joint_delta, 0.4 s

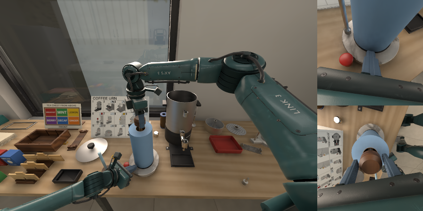R joints 113 14 -106 80 -67 85 141, 495 -35 299, 1 0 -100, -98 -18 0, 58. L joints 48 41 -88 106 -157 29 37, 449 23 35, 48 -62 -62, -79 -61 0, 0. Torso joints 409. Base. Camera 116 -23 592, 84 -22 -50, -25 -97 0

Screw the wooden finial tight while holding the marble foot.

R483505526501479515282500 L500496493491506503498501 B500500500
